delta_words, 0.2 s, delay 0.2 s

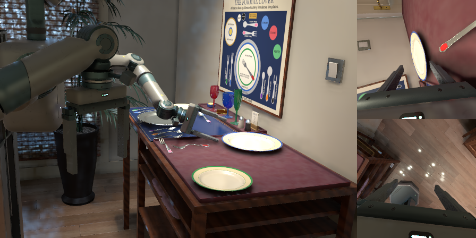R -167 311 790, 0 100 0, -65 0 -76, 128. L 203 463 1588, 95 28 -12, -28 96 4, 91. Base. Camera 532, 1 26 97, 100 -4 0

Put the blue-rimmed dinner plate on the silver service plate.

R right 0 L right 39 down 4 near 5 B500500500
